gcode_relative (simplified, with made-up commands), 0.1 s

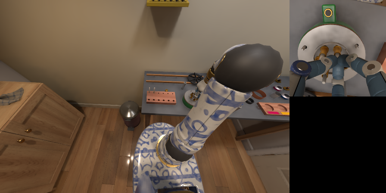R 373 -242 112, 0 0 -100, 44 90 0, 0, tips 0 -9 146, 7 4 146, -6 4 146. Base. Camera 11 147 671, 56 -3 -83, -5 -100 0

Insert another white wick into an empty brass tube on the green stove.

G91 G1 X0.9 Y3.5 Z4.9 A0.0 B0.0 C0.0 S14.4
